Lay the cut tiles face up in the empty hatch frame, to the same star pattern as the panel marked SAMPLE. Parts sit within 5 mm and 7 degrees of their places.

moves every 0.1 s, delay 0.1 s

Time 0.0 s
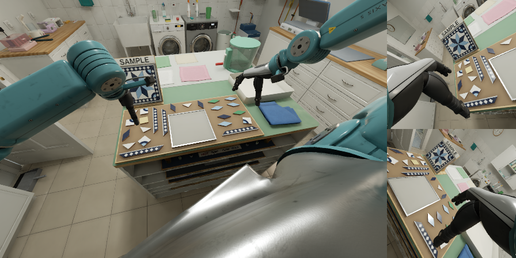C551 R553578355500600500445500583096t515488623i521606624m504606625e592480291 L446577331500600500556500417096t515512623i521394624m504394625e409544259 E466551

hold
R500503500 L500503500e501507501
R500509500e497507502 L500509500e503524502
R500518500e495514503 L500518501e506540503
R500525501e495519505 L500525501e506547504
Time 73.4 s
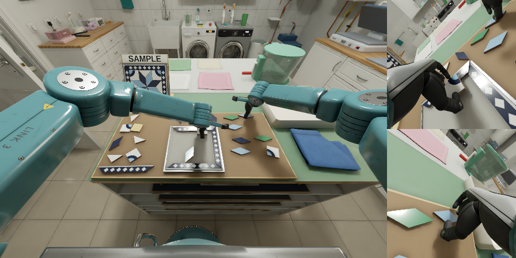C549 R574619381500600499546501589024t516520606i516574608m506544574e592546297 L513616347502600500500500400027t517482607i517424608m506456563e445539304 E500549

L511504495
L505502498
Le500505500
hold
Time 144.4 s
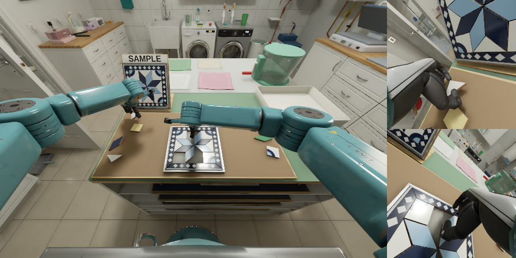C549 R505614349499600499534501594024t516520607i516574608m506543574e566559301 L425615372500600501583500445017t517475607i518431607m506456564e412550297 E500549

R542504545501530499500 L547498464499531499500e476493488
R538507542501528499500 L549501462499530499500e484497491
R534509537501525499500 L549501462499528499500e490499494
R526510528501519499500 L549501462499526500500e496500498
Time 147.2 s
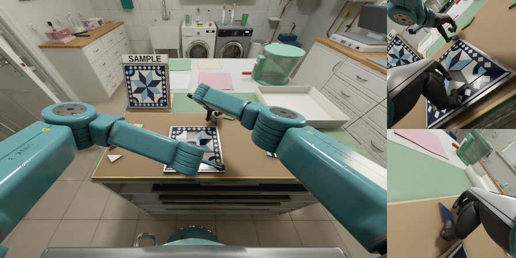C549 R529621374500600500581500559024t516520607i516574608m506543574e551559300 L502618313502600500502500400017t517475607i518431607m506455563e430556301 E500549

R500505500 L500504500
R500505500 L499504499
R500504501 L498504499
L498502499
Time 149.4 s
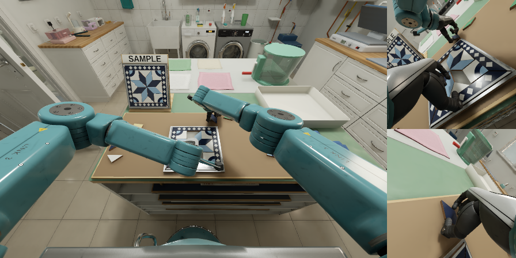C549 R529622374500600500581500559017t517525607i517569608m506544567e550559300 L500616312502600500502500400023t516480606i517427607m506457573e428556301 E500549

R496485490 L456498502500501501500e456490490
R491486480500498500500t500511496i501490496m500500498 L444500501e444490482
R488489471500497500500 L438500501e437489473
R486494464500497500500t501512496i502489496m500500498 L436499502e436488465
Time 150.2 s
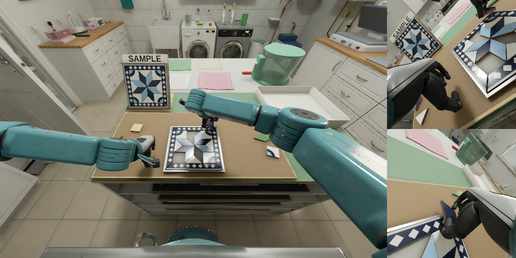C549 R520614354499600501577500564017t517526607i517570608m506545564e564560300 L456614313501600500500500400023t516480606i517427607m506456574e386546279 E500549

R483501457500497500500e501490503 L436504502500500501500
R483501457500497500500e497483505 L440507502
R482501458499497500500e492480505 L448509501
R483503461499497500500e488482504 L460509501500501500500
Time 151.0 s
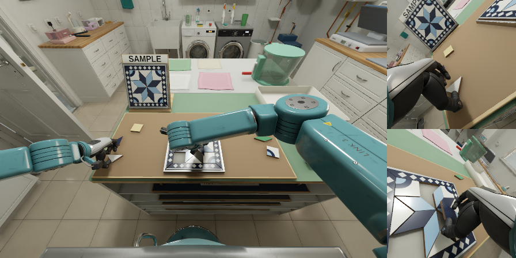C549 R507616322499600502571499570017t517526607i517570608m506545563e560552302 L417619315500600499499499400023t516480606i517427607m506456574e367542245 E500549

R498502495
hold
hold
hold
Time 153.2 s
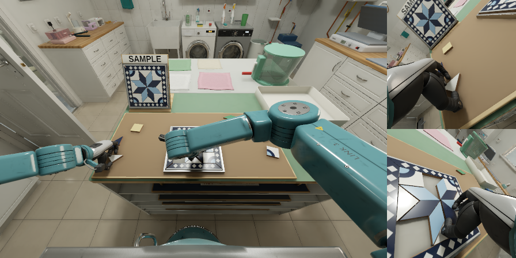C549 R506621319498600502573500569017t517526607i517570608m506545563e559556302 L417624315500600500500500400023t516480606i517427607m506456574e367543246 E500549

Rt500499500i500501500m500500501 Lt501492500i500504500
Rt500498500i500502500m500500501 Lt500497499i500502499m500500499
Rt500498500i500503500 Lt500497498i500502498m500500497
Rt500497500i500504500 Li501504498
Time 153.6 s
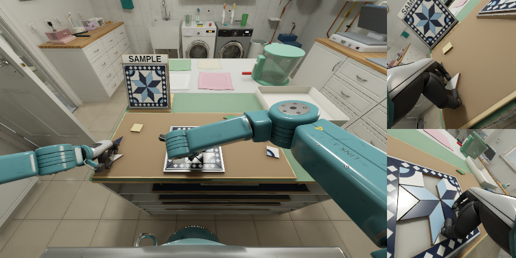C549 R506621319498600501573500569018t517524607i517570608m506545564e559556302 L417623315500600500500500400016t517475607i517430608m506456574e367543246 E500549

Rt500496500i500505500 Lt501496498i501505498m500500497
Ri499504501 Lt501495499i501506498m500500497
Ri499503501 Lt501494498m500500497
Ri499502501 Lt500493498i501507498m500500497
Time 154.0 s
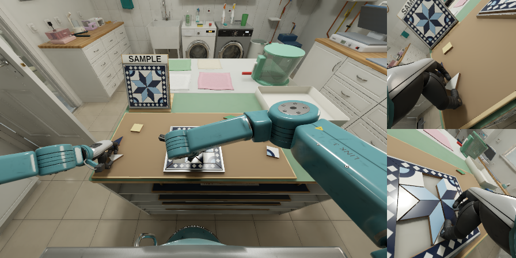C549 R506621319498600501573500569024t517521607i517575608m506545564e559556302 L417624315500600500500500400017t517475606i517431607m506456569e367543246 E500549

R500499500 Lt500492498m500500497
R500493500 L500499500i501508497
R501486500i500501500 L500497500t500491497i501509497m500499498
R505485500500499500500t499500500i500499500m500499504 L500492500
R512488501500498500500i500498499m500500506 L502488500t500489496i502510496m500499498
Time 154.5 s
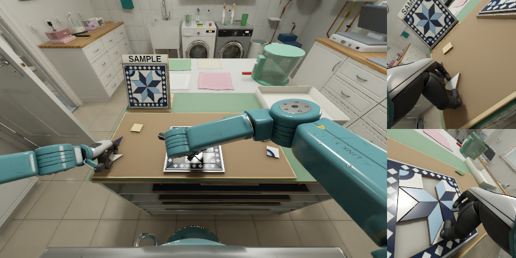C549 R506618319498600501573500569026t517520607i516576608m506545564e559555302 L417623315500600500500500400016t517475607i517431608m507456566e367543246 E500549

R523494501500496500500m500500506e525490502 L506485502
R532498502500494500500m500500506e534487500 L512485505
R541500502499493500500m500499505e540479498 L523486509
R545500502499493499500t500500499e545479495 L534489513
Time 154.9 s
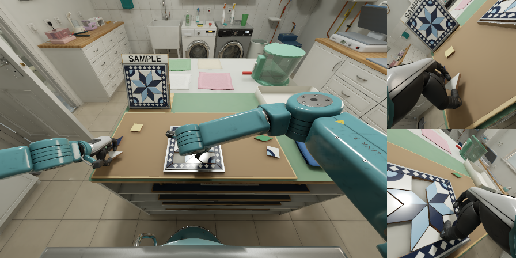C549 R515615319498600502569500573024t516520607i516574608m506544570e569550302 L419617316500600500500500400017t517475607i517431608m507455564e367542246 E500549

R548501502499492499500e548484490 L543494516
R548500503500492500500e550488485 L547498518t501488496i502511496m500500499
R547500502500492500500e549489481 L549500519500500499500
R547500502499492499500e550493476 L550500519
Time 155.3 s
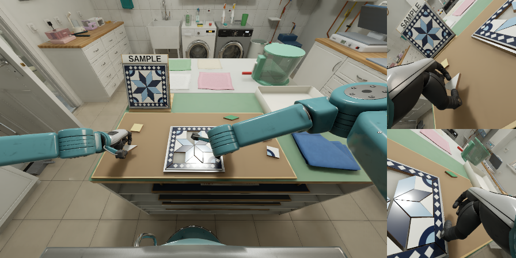C549 R534615320498600501560500580024t516520606i516574608m506543574e588543298 L435614322500600500500500400017t517475607i518431608m507455564e374542263 E500549

R547500502499492499500e551496470 L550500518
R548500502500492500500e549496465 L550500518
R548500502500492500500e545494462 L550500518
R547501502500492499500e541494460 L549500518500501499500
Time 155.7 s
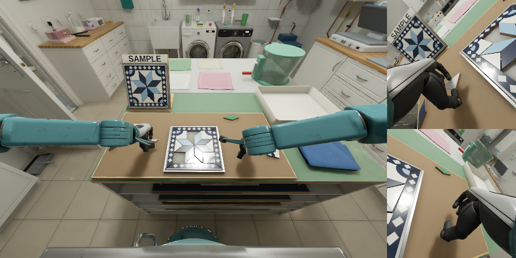C549 R554615321499600500550501587024t516520606i516574608m506543574e609540286 L456614330501600500500500400016t518474607i518431608m507455563e389544283 E500549

R547502502500492499500e537496457 L549499519
R546504502500492500500e532498456 L549499519500500499500
R544507502500492500500e526499459 L549500518
R538510502500493500500 L548501518
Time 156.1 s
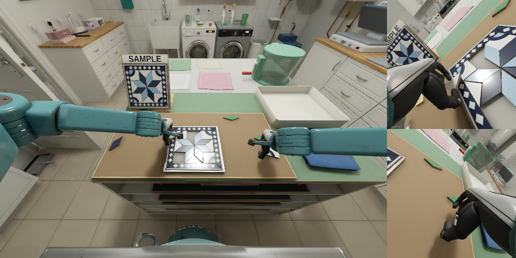C549 R573616322499600500539501592024t516520606i516574608m506543574e625539269 L477614338502600499499499400016t518474607i518431608m507455563e407546295 E500549

R529509502500495500500 L545502517
R520507501500497500500 L539504515e540504510
R512505500 L530506511501500499500
R506503500 L521506508
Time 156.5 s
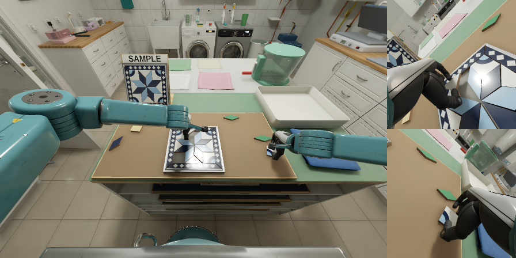C549 R586619323499600499532501595024t516520606i516574608m506543574e631539258 L495615344502600499500499400016t518474607i518431608m507455563e425548301 E500549

L511505504
L505502502
hold
hold
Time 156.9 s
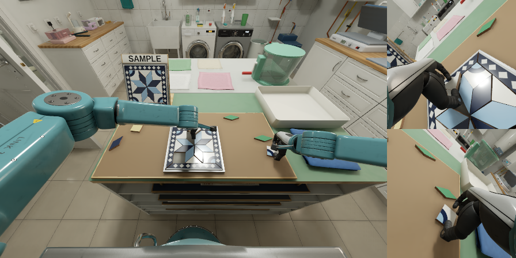C549 R588620323499600499532501595024t516520606i516574608m506543574e631540257 L502617346502600500500500400016t518474607i518431608m507455563e432550302 E500549

L500500500
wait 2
R500500500501499499500t500496501i500504500
R500502500 L498501500499499500500
R500504500 L498503501
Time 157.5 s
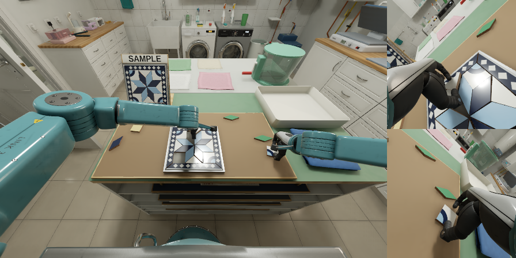C549 R588620323500600500531500595026t516518607i516576608m506543574e631540257 L502617347503600500500500400016t518474607i518431608m507455563e432550302 E500549

R500505500 L498504501
R500505500 L499504500
R500506500 L500504500
R500505500 L500504500
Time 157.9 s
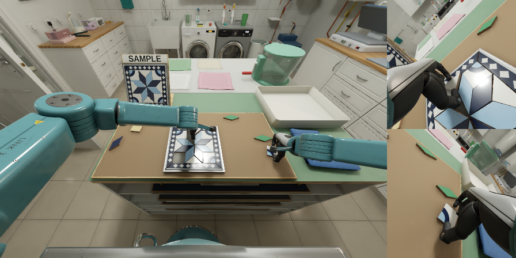C549 R588622323500600500531500595030t516516607i516578608m506543574e631540257 L501619347502600499500499400016t518474607i518431608m507455563e432551302 E500549

R500503500 L501504500
L501504501
hold
hold
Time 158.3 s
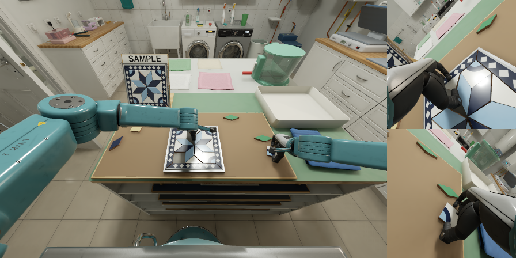C549 R588623323500600500531500595030t516516607i516578608m506543574e631541258 L501620347503600499500499400017t518474607i518431608m507455563e432552302 E500549

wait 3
Rt500502499i500497500 Lt500492497i501508497
Rt500504499i500495500 Lt500498499i500502499
Rt500505499i500495500 Lt500501500i500499500
Rt500505500i500498500 Lt500502500i500498500
Rt500503499i500497499 L501500500t500503500i500497500
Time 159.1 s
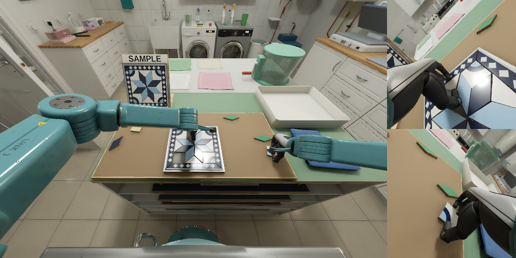C549 R588623323500600500531500595027t516518607i516576608m506543574e631541258 L501620347503600499500499400017t518475607i518431608m507455563e432552302 E500549

Rt500507498i501493497m500500497 Lt500503500i500496500
Rt501511497i502488496 Lt499504500i499495500
Rm500500497 Li499496500
Rm500500497 Li499496500
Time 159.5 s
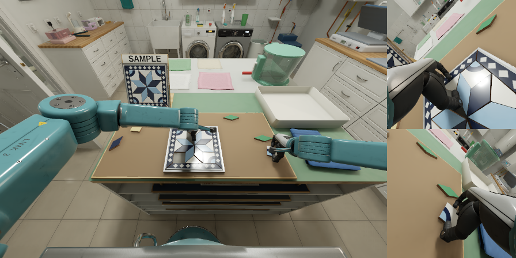C549 R588623323500600500531500595026t516519607i516576608m506543572e631541258 L502620347503600499500499400022t517478607i518427608m507455563e432552302 E500549

Rm500500497 Lt500501500
Rm500500497 L500499500
Rm500500497 L500493500
R500498500 L499486500i500501500m500501502
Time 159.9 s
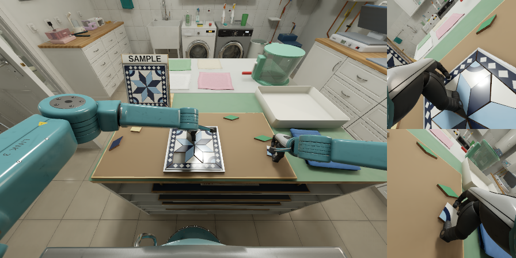C549 R588623323500600500531500595026t517519607i516576608m506543568e631541258 L502620347503600499500499400026t517480607i517423608m507455563e432552302 E500549

R499493500m500500497 L494485499500502500500i500502500m500501506
R498487500 L486489498500506501500m500502507
R493484500500499500500 L475494497500513501500i500502500m500501507e468488495
R485485499m500501498 L465498495500518500500m500500505e455488490
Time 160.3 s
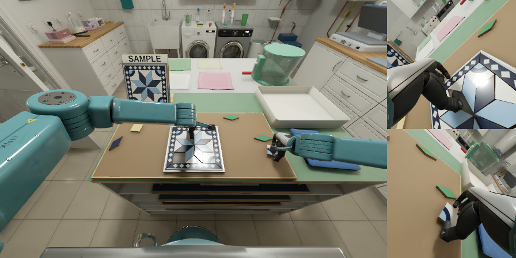C549 R587620323500600500531500595026t517519607i516576608m506543565e631540257 L499615346502600499497499400025t517480607i517425608m507456568e428549302 E500549

R472487498500497500500 L456499494500522500500m500499504e446489484
R460491497500496500500 L450500492499525500500e443490478
R450495496500496500500 L448500492499527500500e445488473
R444498495500495500500 L448500492500527500500e453486472
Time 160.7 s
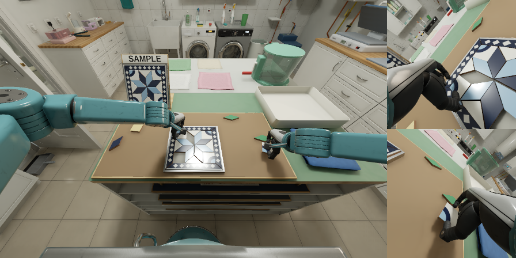C549 R577615322500600501528500596027t517518607i516576608m506544563e628539263 L482614344501600499467499406024t517480607i517426608m507456574e408544296 E500549

R442500495500495500500 L449500493500526500500
R444501495500495501500 L450500493499525501500
R447500496500495501500 L452500494500524501500
R449500496500495501500 L455500494500523500500
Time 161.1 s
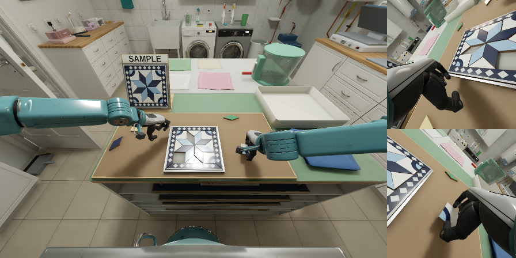C549 R553615320500600501521499598027t517518607i516576608m506544563e616540281 L461615341500600499434499425024t517480607i517426608m507456574e390538284 E500549

R448500496500495501500e457505532 L454500494500524500500e478514475
R445500496500495501500e452505530 L451500493500526500500
R442499496500495500500e448507527 L449501492500527500500
R441500495500495500500e447508523 L449502492500528500500
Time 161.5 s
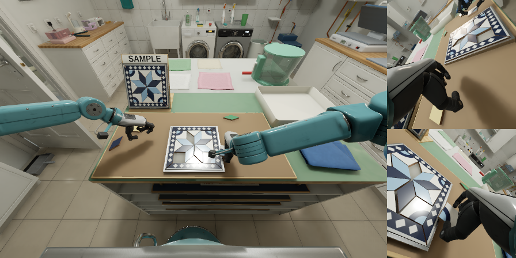C549 R531615318499600501514500599027t517518607i516576608m506544563e598543294 L441614338500600499413499451024t517480607i517426608m507456574e381541274 E500549

R441500495500494501500e446507518 L452506493500526500500
R441500495500494501500e447507513 L455509493500524500500
R445501495500495501500e450507508 L464509494500520501500
R449503495500495501500e454507504 L474508496500515501500
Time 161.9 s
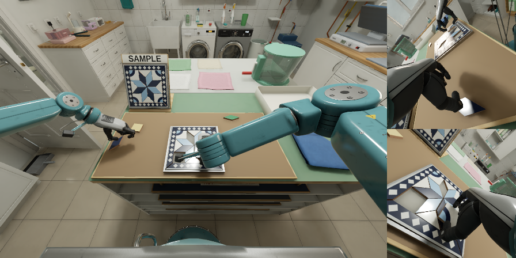C549 R504615316499600500505500600027t517518607i516576608m506544563e570547303 L419617335500600500401500489024t517480607i517426608m507456574e379546271 E500549

R459505496500496501500e462508501 L484507498500509501500
R470506498500497501500e473507500 L491504499500505500500
R481505499
R490503499
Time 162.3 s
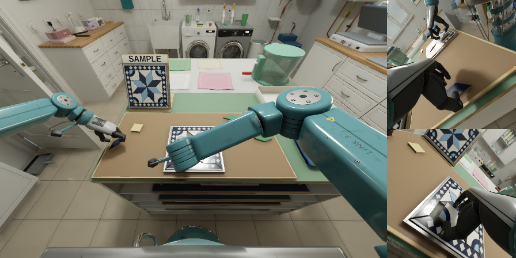C549 R489617315498600500501500600027t517518607i516576608m506544563e559549303 L413619334500600500400500500024t517480607i517426608m507456574e380547272 E500549

R496501500 L500500500500500501500
hold
R500500500t499511496m500501499
hold
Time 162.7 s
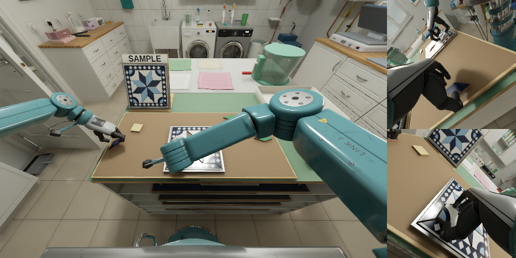C549 R486617314498600500500500600027t517518607i516576608m506544563e557550303 L412619334500600500400500501024t517480607i517426608m507456574e380547272 E500549

hold
hold
R500500500500499499500 L499502501
R500501500500498499500 L499504502500501500500
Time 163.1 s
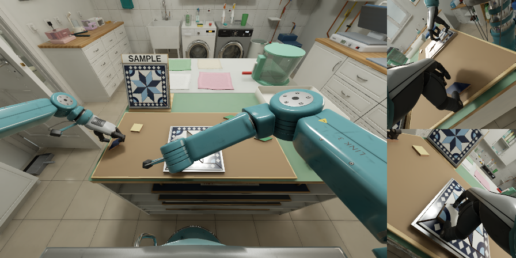C549 R486617314497600500500500600027t517519607i516577608m506545562e557550303 L412619334500600500400500501024t517480607i517426608m507456574e380547272 E500549

R499502500 L499505502
R500503501 L500505501
R500504500 L500505500
R500505500 L500506500
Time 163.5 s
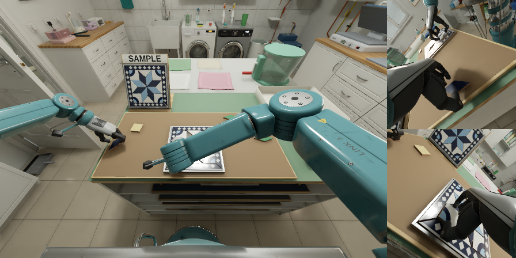C549 R486618314498600500499500600027t517519607i516577608m506545562e557550303 L412621334500600500400500502024t517480607i517426608m507456574e381548273 E500549

R500505500 L500506500
R500504500 L500505500
hold
L500501500
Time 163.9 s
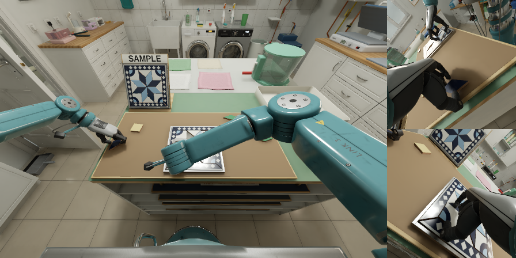C549 R486620315498600500499500600027t517519607i516577608m506545562e557551302 L412623334500600500400500502024t517480607i517426608m507456574e381550273 E500549

R500500500
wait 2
Rt499507498i501491497 Lt500498500i500504500
Rt500502499i501497499 Lt501492499i501509500
Rt500499500i500501500 Lt501490499i501511500
Rt500499500i500502500 Lt500496499i500501499
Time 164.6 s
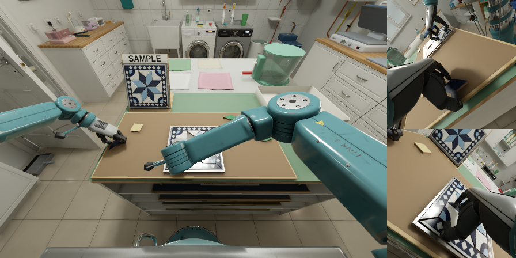C549 R486620315498600500499500600027t516519607i516576608m506545562e557551302 L412623334500600500400500502020t517478607i517430608m507456574e381550273 E500549

Rt499498501i499503500 Li500502498m500500499
Rt500498501m500499503 Lt500497498i501503497m500500497
R500499500i500501500 Lt500496498i501505498
R500492500t499499500 L500499500t500495498i501506498m500500497
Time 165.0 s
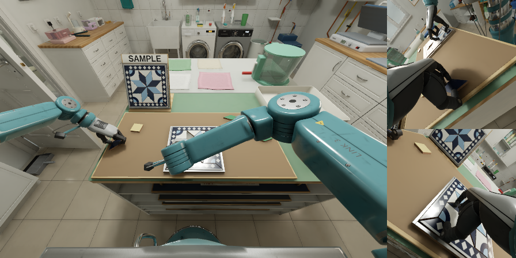C549 R486620315498600500499500600030t516517608i516579608m506545563e557551302 L412623334500600500400500502017t517476607i517431607m507456573e381550273 E500549

R502486500t500499500m500500503 L500497500t500494498m500500497
R507486500m500499505 L500492500i501507498m500500497
R516489499m500500506 L501488500t500493498i501508498m500500497
R530494499t500500499m500500506e528489501 L506485500500498500500t500492497i501508497m500500497
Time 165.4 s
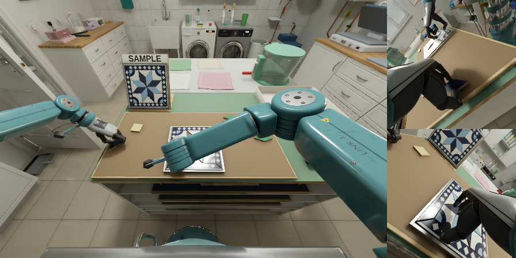C549 R487616314498600500498500600031t516516608i516579608m506544567e558549303 L412622334500600500400500502017t517476606i517431607m507456569e381549273 E500549

R544497499500500499500i500499499m500500504 L514484501500496500500
R555498499m500500503 L527485502500493500500t501490497i502510496m500500498
R562496499e560489489 L538489503499490499500
R564491499e564484482 L549493504499487499500t501489496i502511495m500499498
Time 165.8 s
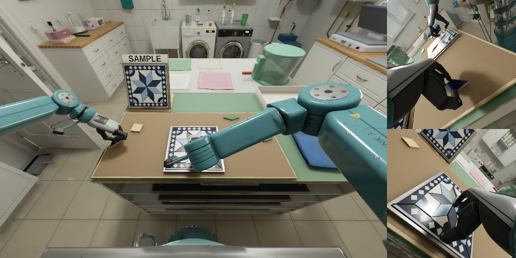C549 R504614314499600500498500600030t516516607i516578607m506544573e574545302 L418616335499600500400499496017t517476607i517431608m507456566e380546272 E500549

R565486498e566482474 L554498504500485500500
R565484498499500499500e566483465 L556499504500485500500
R564484498e564483457 L557500504500485499500
R564483499e562485447 L557499504500484499500t501488495m500500499
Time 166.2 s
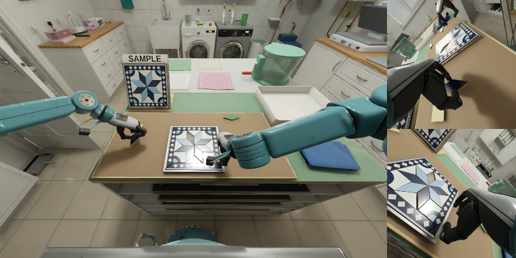C549 R531609313499600500498500600030t516516607i516578607m506544574e602539292 L439614336499600499403499477018t517476607i517432608m507455564e382545275 E500549

R564484499e558488438 L557500503500484499500
R565484498500501499500 L557499504500485499500
R564484498 L557499504500485499500e533483528
R559485499 L556499504500484499500e539483529
